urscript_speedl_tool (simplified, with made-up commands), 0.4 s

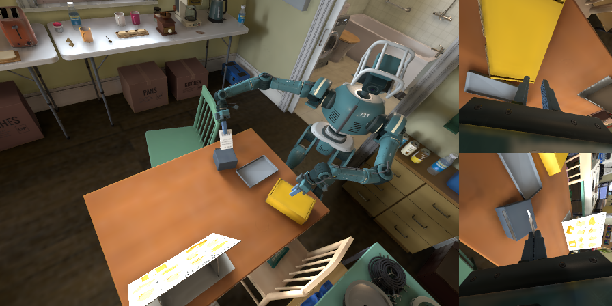R 123 949 956, 23 68 -70, 22 -74 -64, 0. L 484 976 608, -30 95 0, -51 -16 -85, 24. Base. Camera 1147, 12 76 64, 99 -16 0

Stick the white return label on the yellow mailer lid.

right: speedl(in_tool([0.045, 0.035, 0.040, 0.05, -0.12, 0.16]), a=5)
right: rq_move(252)
left: speedl(in_tool([0.000, 0.000, 0.000, 0.00, 0.00, 0.00]), a=5)
left: rq_move(198)
set_base([0.000, 0.000, 0.000])
